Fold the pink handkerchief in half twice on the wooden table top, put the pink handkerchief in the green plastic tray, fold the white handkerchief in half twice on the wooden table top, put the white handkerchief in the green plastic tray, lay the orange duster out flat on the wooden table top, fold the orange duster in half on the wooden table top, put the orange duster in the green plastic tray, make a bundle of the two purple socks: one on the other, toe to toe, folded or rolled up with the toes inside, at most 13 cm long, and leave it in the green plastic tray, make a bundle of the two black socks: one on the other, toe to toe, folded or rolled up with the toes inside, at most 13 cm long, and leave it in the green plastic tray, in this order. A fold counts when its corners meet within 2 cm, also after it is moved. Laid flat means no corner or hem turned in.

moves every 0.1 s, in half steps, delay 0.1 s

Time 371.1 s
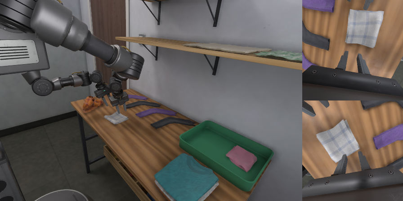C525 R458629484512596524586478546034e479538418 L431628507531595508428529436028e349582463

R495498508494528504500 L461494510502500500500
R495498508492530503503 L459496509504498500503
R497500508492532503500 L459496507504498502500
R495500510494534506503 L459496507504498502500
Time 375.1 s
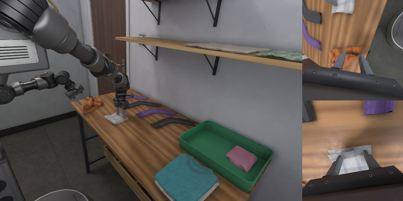C525 R454645495500600500575500434064e444543438 L389625504540588526434547442040e311585439

hold
R498502498500494500500e503512490
R496502496500488500500e507518486
R496502494500484500500e507520484
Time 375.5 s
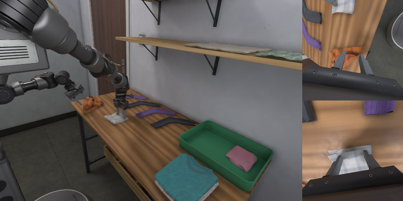C525 R454645496500600500576500435064e444544437 L389625504540588526434547442040e311585439

R492500494500482500500
R490500493500482500500e505524480
R491502491500480500500e506528476
R491502489500478500500e505524478
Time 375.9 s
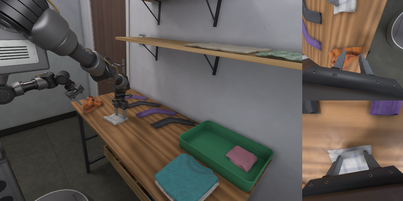C525 R453645495500600500583500444064e445548434 L389625503540588526434547442040e311585439

R487500489500474500500e503516484
R485500487498472500500e503516486
R481500487498470502500e501516486
R481502485500468502500e505516484
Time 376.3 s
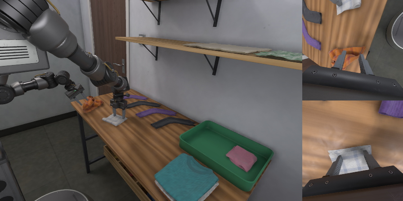C525 R450645492500600500592500461064e447553429 L389626503540588526434547442040e311585439

R479500483500466500500
R477500481500466500500
R473502478500464500500
R473502478500462500500
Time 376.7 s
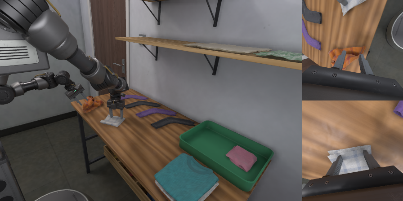C525 R446645489500600500598500481064e447556426 L389625504540588526434547442040e311585439

R471500476500460500500
R467500476498460502500
R469500476498460500500
R469500478500462500500
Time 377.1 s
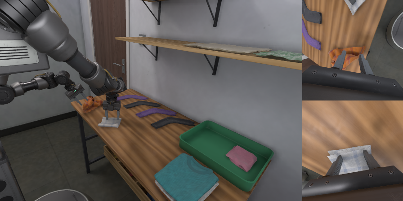C525 R441645485500600500600500508064e448559422 L389625504540588526434547442040e311585439

R469502476500462500500
R469502476500464502500
R471500476500464500500
R471500478500468500500
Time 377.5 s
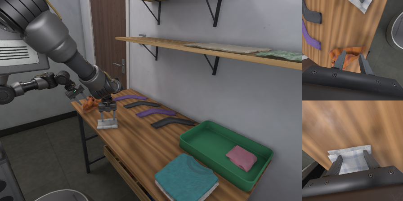C525 R434645480500600500594500534064e448562419 L389625504540588526434547442040e311585439

R471502480498470500500
R475500482498472500500
R477500483500474500500
R479502483500476502500
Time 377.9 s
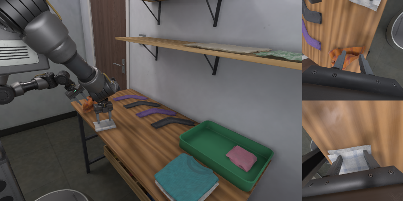C525 R429645476500600500584500554064e447564416 L389625504540588526434547442040e311585439

R479500485500478502500
R483500487500480500500e502500498
R483500487500482500500e504498500
R485500487500484500500e504498500
